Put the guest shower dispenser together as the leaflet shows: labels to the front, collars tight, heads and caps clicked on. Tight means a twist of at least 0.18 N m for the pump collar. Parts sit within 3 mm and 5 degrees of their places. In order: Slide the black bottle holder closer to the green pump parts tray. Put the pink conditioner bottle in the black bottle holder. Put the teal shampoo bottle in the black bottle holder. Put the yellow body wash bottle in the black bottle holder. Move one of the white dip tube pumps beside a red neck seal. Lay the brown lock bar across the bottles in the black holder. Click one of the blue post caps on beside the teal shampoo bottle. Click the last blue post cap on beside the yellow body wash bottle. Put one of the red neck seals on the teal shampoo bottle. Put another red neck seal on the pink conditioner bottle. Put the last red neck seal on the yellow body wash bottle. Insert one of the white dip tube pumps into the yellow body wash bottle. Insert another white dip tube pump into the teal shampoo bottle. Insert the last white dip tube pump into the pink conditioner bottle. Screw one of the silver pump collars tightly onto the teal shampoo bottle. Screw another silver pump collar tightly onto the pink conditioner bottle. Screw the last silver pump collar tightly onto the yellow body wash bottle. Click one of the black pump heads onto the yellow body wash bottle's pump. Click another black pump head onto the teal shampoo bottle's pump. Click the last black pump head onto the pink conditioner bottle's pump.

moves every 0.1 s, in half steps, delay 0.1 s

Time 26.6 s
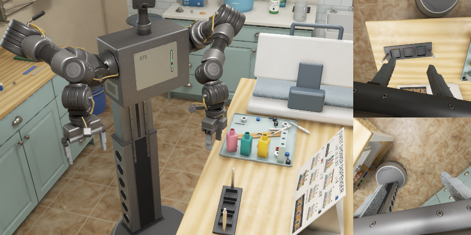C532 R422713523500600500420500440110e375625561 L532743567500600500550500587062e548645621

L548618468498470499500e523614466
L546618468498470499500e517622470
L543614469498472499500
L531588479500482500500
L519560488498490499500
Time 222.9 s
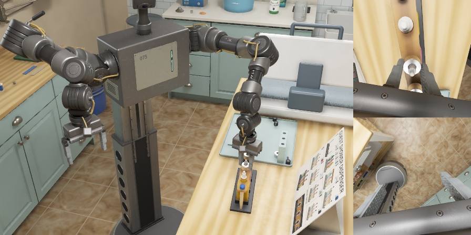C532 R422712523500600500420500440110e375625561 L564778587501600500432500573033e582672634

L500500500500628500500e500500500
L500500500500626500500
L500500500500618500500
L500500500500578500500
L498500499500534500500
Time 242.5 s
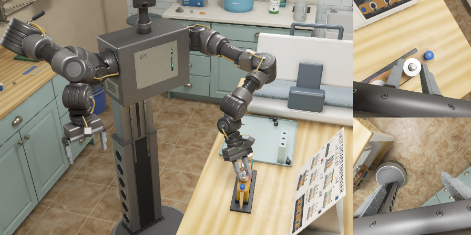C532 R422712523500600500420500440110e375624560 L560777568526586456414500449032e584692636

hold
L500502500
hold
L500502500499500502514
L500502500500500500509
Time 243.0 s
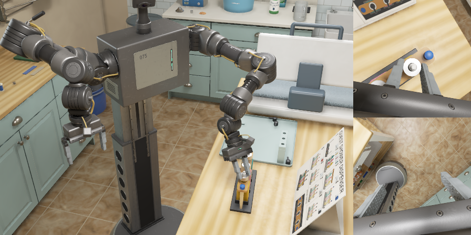C532 R422712523500600500420500440110e375624560 L560777568526586456414500449033e584692636

hold
hold
hold
hold
L500500500507500505500
L500502500519500511500
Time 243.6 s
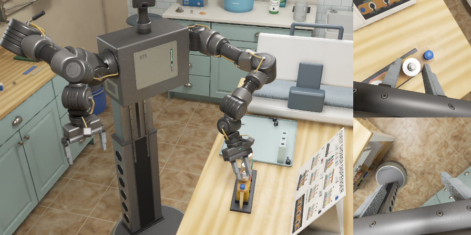C532 R422712523500600500420500440110e375624560 L560778568526586457414500449041e584692636

L499502502535500521500
L499504504552500532500
L497502503555500535500e446482449
L495498502547500530500e438478448
L497496503529472521500e450476461
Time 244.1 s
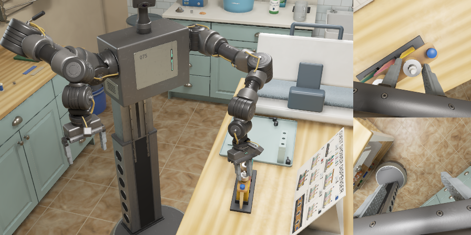C532 R422712523500600500420500440110e375625561 L560778569505599491414500449041e574688627

L497500503513426511500e471488481
L499502502503388503500e491498490
L501502503500374500500e500504500
L502500501500372500500e501498498
L502500501500372500500e503500499
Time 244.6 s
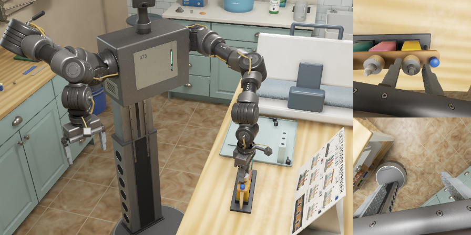C532 R422712523500600500420500440110e375624560 L560778569499600500473500404041e571686624

L500500500501372498500e500506500
L498500499500370500500e501502503
L497500501500370500500e500500500
L502498501500372500500e499496497
L501500503500372500500e500500500
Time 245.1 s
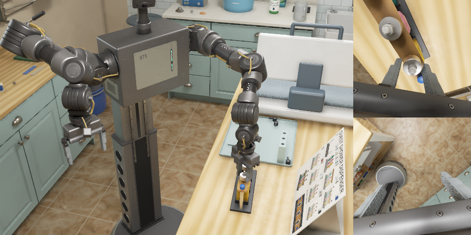C532 R422713523500600500420500440110e375625561 L560778569500600500574500433041e571687624

L500500500500372500500e497498501
L499500502500372500500e500500500
L500500500500372500500e499504502
L500500500500372500500
L500502500499372502500
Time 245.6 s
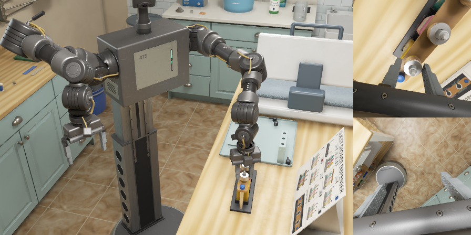C532 R422713523500600500420500440110e375625561 L560778569501600500588499547041e571688624

L502498501499398502488
L501500503500446500500
hold
L498500499500498500500
hold
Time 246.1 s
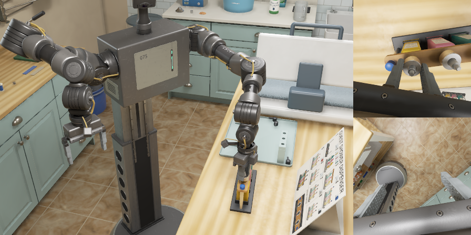C532 R422712523500600500420500440110e375625561 L560778569500600500558500581033e571691625

L500500500
hold
hold
L500500500500548500500e498484499
L500500500500594500500
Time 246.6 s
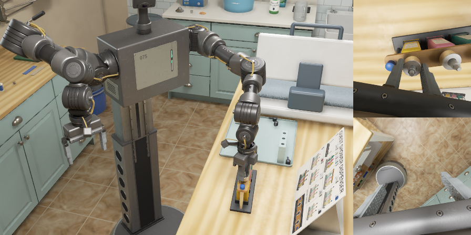C532 R422712523500600500420500440110e375625561 L560778569500600500566500575033e571690625

L500502500500618500500
L498502499500620500500
L498502499500620500500e494470494
L500502500500620500500
L500502500500620500500
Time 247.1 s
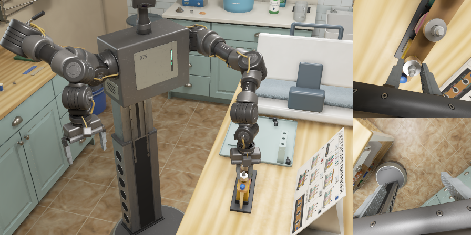C532 R422713523500600500420500440110e375625561 L560778569500600500598500482033e570683624

L500502500500620500500
L500502500500618500500e490470492
L500502500500620500500e489480494
L500502500498620499500e494490498
L500502500498620499500e502496501
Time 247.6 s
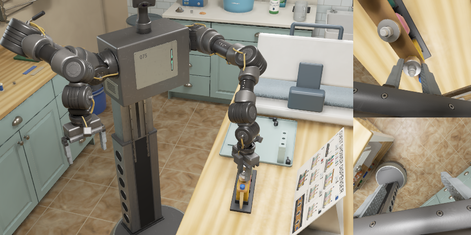C532 R422713523500600500420500440110e375625560 L560778569500600500534500406033e568678622

L500502500500620500500e504500499
L501502498500620500500e498506499
L501502498500620500500e500506500
L500500500499620502500e504498501
L500500500499622502500e504496501
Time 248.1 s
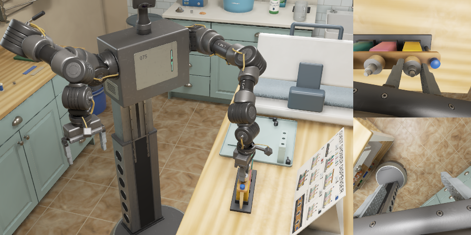C532 R422712523500600500420500440110e375625561 L560779569500600501437501423033e568678622

L500502500499620502500e500498500
L498500499500620500500e503502499
L498500499500620500500e504504499
L500500500499620502500e506500502
L500500500499620502500e504496501
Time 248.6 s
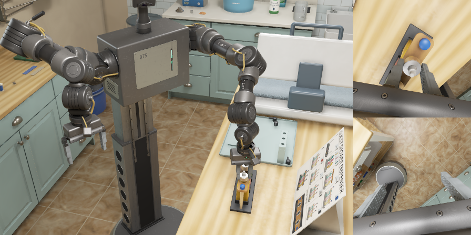C532 R422713523500600500420500440110e375624560 L560779569500600501401500515033e568678622

L500500500499620502500e502496501
L500500500500620500500e500500500
L500500500500622500500e502502501
L500500500500620500500e502502501
L500502500500620500500
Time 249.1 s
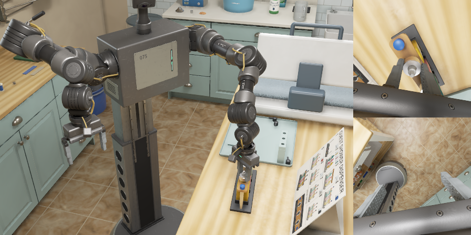C532 R422712523500600500420500440110e375624561 L560779569500600501464500593033e568678622

L500502500500612500500e496486499
L500500500500574500500
L501500498500530500500
hold
hold
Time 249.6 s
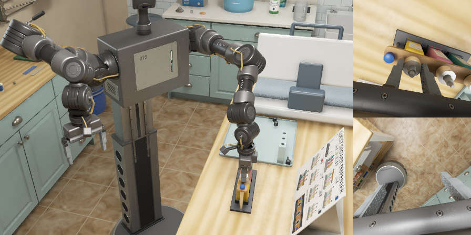C532 R422712523500600500420500440110e375625561 L560779569500600501516499599033e566676622

hold
L500500500498500499514
L500500500498500499508
hold
hold
hold
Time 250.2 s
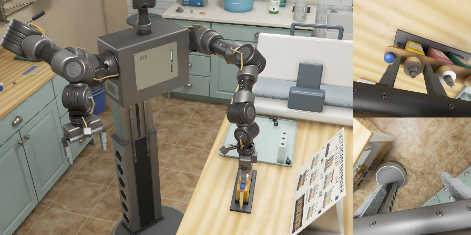C532 R422712523500600500420500440110e375625561 L560779569501600500516500599041e567676622

hold
L500500500500474500500
L500500500500430500500
L500500500499392502500
L502500501500380500500
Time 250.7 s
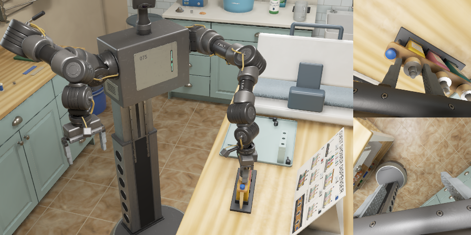C532 R422712523500600500420500440110e375625561 L560779569500600500476500597041e568679623

L502500501500376500500
L499500502500378500500
L499500502500376500500
L500500500500376500500
L500500500500376500500e503514499
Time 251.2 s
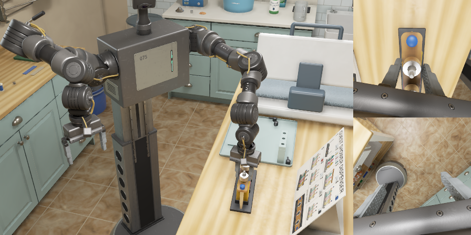C532 R422712523500600500420500440110e375625561 L560779569500600500403500524041e571687624

L500500500500378500500e500502500
L500500500500378500500e500496500
L497502501500378500500e501500498
L500500500500376500500e501498498
L500498500500376500500e501500498
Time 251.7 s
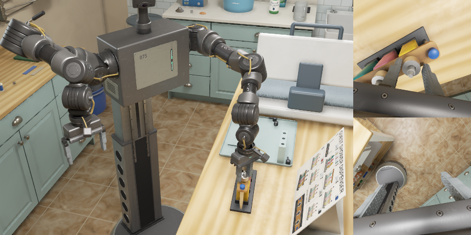C532 R422713523500600500420500440110e375625560 L560779569500600500431500428041e571687624

L500498500500374500500e502504501
L500500500500376500500e501502498
L499502502500376500500e501500498
L500498500500378500500e500496500
L500500500500378500500e499502502
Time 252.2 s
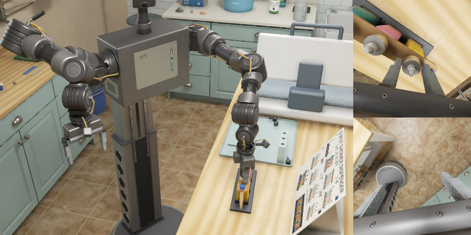C532 R422712523500600500420500440110e375624560 L560779569500600499531500405041e571687624

L500500500500376500500e499502497
L500498500500374500500e499500497
L499500502500374500500e500502500
L499500502500376500500e499500502
L502500501499376502500e502498501
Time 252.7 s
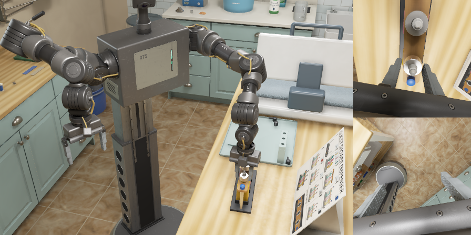C532 R422712523500600500420500440110e375624560 L560779569501600500598499482041e571687624

L502500501499376502500
L500500500500376500500e499512502
L499502502502402501488
L500498500500448500500
L500500500500484500500
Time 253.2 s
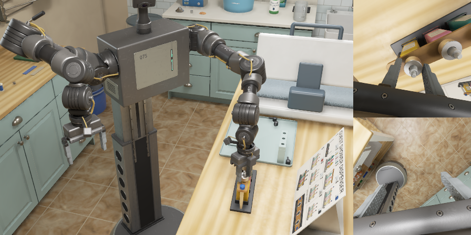C532 R422712523500600500420500440110e375624560 L560779569500600500577500563034e571690625

hold
hold
hold
L500498500500550500500
L500500500500596500500
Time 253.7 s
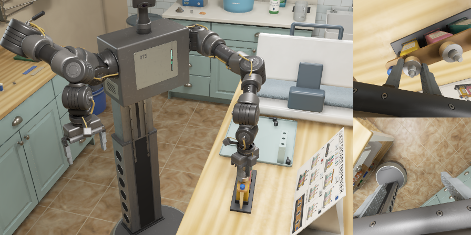C532 R422712523500600500420500440110e375624560 L560779569500600500583500556033e571689624

L500500500500622500500
L500500500500624500500
L500500500500626500500e494466494
L500500500500624500500
L499500502500624500500
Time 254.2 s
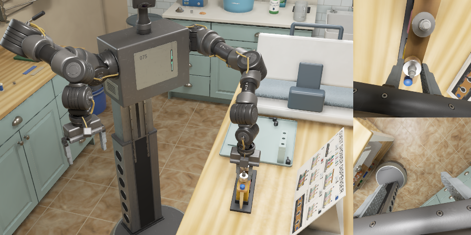C532 R422713523500600500420500440110e375625561 L560779569500600500589500455033e569682623

L500500500500624500500
L502500501500624500500
L500500500498624499500e496492499
L500500500498624499500e502500501
L501500498498624499500e504506501
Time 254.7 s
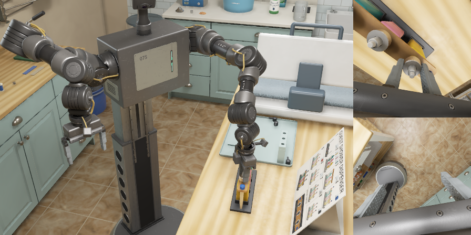C532 R422712523500600500420500440110e375625561 L560779569500600500502500400033e568679622

L503500499498624499500
L501500498498626499500e500496500
L501500498499624502500e502502501
L498500499499624502500e506504502
L500500500499624502500e506502502
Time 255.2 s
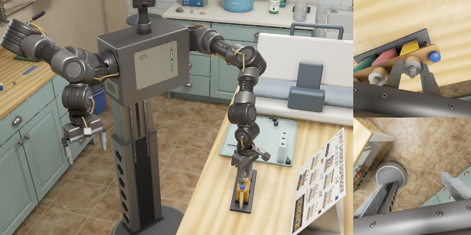C532 R422712522500600500420500440110e375625560 L560779569500600501408500460033e568679622

L500500500500624500500e504500499
L500500500500624500500e498502499
L498500499500626500500e503498499
L500500500499626502500e504498501
L500500500499624502500e506500502
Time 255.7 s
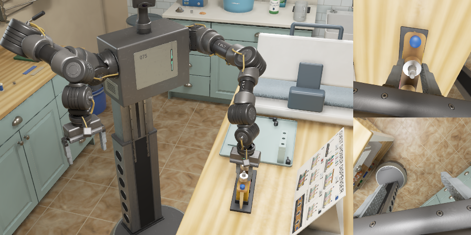C532 R422712523500600500420500440110e375624560 L560780569500600500415500552033e567679622

L500500500500626500500e502502501
L500500500500624500500
L500500500500624500500
L500500500500616500500
L500500500498578499500
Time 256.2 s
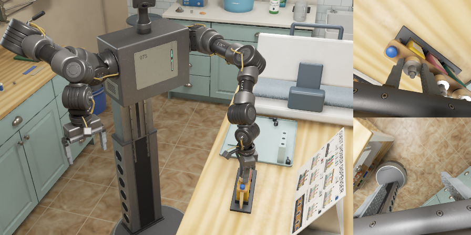C532 R422712523500600500420500440110e375625560 L560780569500600501512499599033e566676621

hold
hold
L501498498500500500500
hold
hold
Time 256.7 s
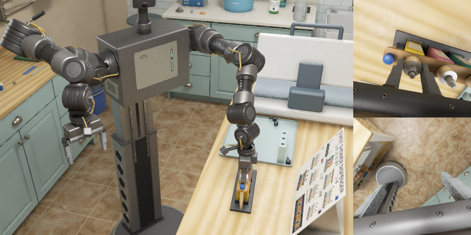C532 R422712523500600500420500440110e375625561 L560780569500600501518499598033e565675621

L500500500
L500500500498500499514
L500500500498500499508
hold
hold
hold
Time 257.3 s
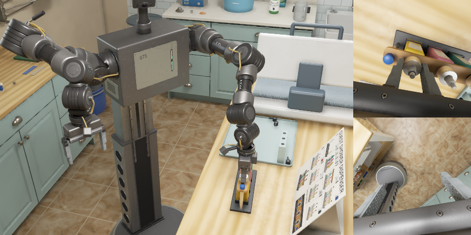C532 R422712523500600500420500440110e375625561 L560780569500600500518499598033e565675621

hold
hold
hold
L500500500500478500500
L500500500500436500500
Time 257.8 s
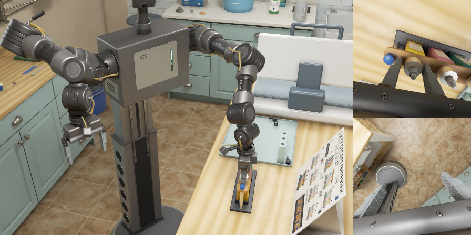C532 R422712523500600500420500440110e375625560 L560780569501600500518500598041e565675621

L501500503500404500500
L501500503500390500500
L502500501500390500500
L500500500500388500500
L500500500500388500500
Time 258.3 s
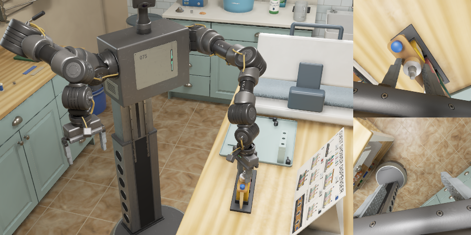C532 R422712523500600500420500440110e375625560 L560780569500600500438500579041e569681623

L497500501500390500500
L500500500500390500500
L500500500500388500500
L502500501500412500488
L499500502500452500500
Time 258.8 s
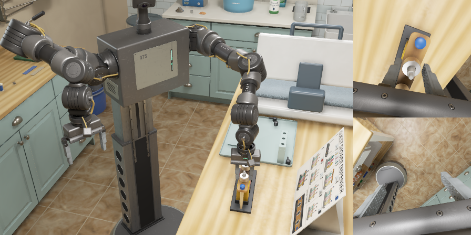C532 R422712523500600500420500440110e375625560 L560780569500600500401500489041e571688624

hold
hold
hold
hold
hold
hold
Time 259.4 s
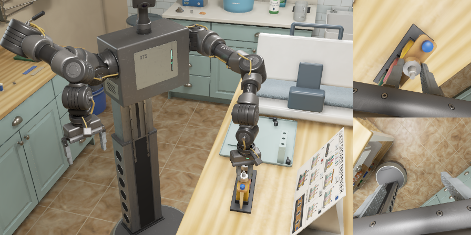C532 R422712523500600500420500440110e375625560 L560780569500600500401500483033e571688624

L500500500500534500500
L500500500500568500500
L500500500500588500500
L500500500500590500500
L500500500500590500500
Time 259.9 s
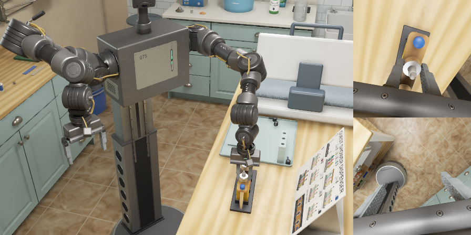C532 R422712523500600500420500440110e375625560 L560780569500600500406500535033e570685623

L500500500500586500500
L500500500500568500500
L500500500500550500500
L500500500500540500500
L500500500500538500500
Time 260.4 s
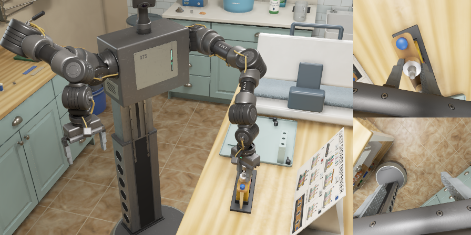C532 R422712523500600500420500440110e375625560 L560780569500600501441499581033e568681623

L500500500498536499500
L502500501500536500500
L502500501500528500500
L500500500500520500500
L500500500500492500500
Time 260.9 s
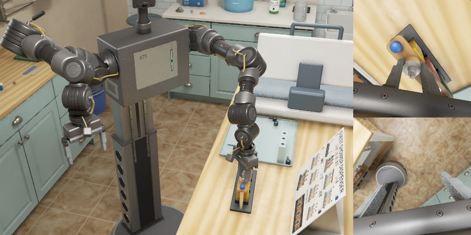C532 R422712523500600500420500440110e375625560 L560780569500600500460500592033e568679622

L500500500500486500500
hold
hold
hold
L500500500500514500500
L500500500500526500514
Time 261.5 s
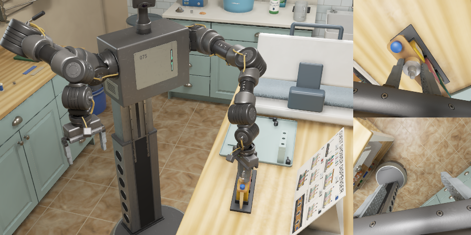C532 R422712523500600500420500440110e375625561 L560780569500600500455500590033e568680622

L500500500500522500508
L500500500500510500500
hold
hold
hold
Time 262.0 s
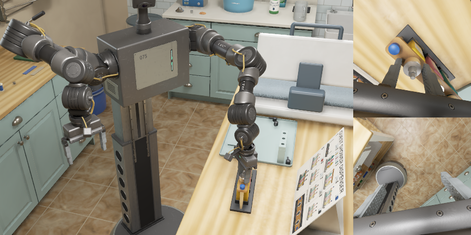C532 R422712523500600500420500440110e375625561 L560780569500600500467500594041e567679622

L501480503500498500500
L504458506500494500516
L516434514501478498500
L528420527501458496500
L543408541504440495500
L554408551504428495500
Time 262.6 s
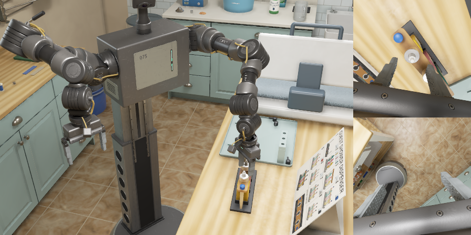C532 R422713522500600500420500440110e375625560 L563766572502600501449500586057e574668628

L566424564506424496500
L575448574506424496500
L587472582508424496500e552472561
L593490589510422497500e553482566
L594498593509422499500e556498569
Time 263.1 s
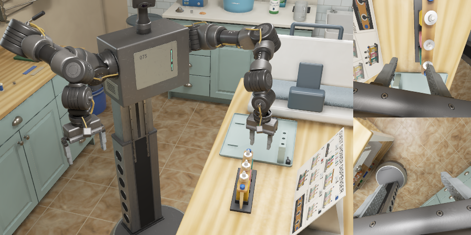C532 R422712523500600500420500440110e375624560 L582752590503600507407500537057e587660643

L591500595509424499500e551500570
L594500593509424499500e545494569
L593502591508424501500e541500568
L584516586508424501500
L575534576508424503500
